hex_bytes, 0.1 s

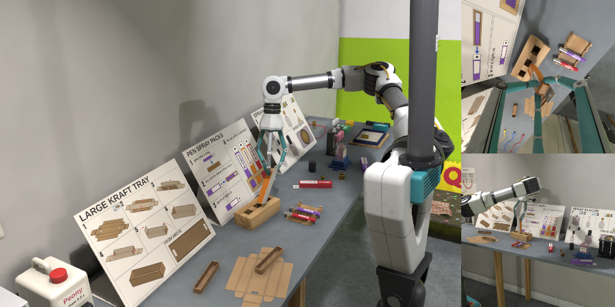R 102 632 1329, -8 97 -21, 79 -7 -61, 19, tips 0 -6 199, 17 9 199, -20 11 199. Base. Camera 1621, -2 39 92, 100 5 0

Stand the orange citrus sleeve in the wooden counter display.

7FE7F38037F97FA7FCF9D800800800800800800800800800800800800
